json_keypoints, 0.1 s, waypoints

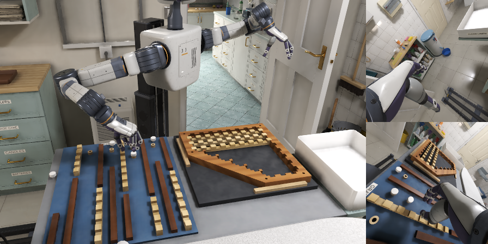R 214 -513 80, 1 0 -100, 73 68 1, 24, tips 15 27 124, 24 66 125, 6 66 125, -10 40 66, -22 39 60. L 450 300 279, 1 0 -100, -96 -30 0, 96, tips 15 12 123, 21 -106 124, 4 -106 125, -13 -107 122, -28 -104 102. Base. Camera 921 -1163 700, -51 72 -48, 81 58 1
{"right": {"points": [212.2, -512.5, 200.2, 198.0, -527.9, 80.1, 229.9, -497.9, 80.4], "thumb": [15.1, 27.4, 124.0], "index": [23.7, 66.0, 125.2], "middle": [6.2, 66.3, 124.9], "ring": [-10.2, 40.4, 66.0], "little": [-21.6, 38.8, 59.5]}, "left": {"points": [449.5, 299.9, 399.1, 394.8, 282.4, 278.9, 505.6, 316.8, 279.4], "thumb": [15.1, 12.0, 123.1], "index": [21.1, -105.7, 124.2], "middle": [4.0, -106.2, 125.3], "ring": [-12.5, -106.9, 121.6], "little": [-28.1, -104.4, 102.2]}, "base": [0.0, 0.0, 0.000]}

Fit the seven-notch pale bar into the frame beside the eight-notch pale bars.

{"right": {"points": [190.5, -523.0, 175.7, 176.2, -539.1, 55.7, 205.3, -506.6, 55.8], "thumb": [15.2, 27.1, 124.0], "index": [23.8, 65.7, 125.2], "middle": [7.1, 65.9, 124.9], "ring": [-10.2, 40.5, 65.8], "little": [-21.1, 39.3, 59.1]}, "left": {"points": [450.4, 299.6, 398.7, 395.6, 282.3, 278.5, 506.4, 316.6, 279.0]}, "base": [0.1, 0.0, 0.000]}
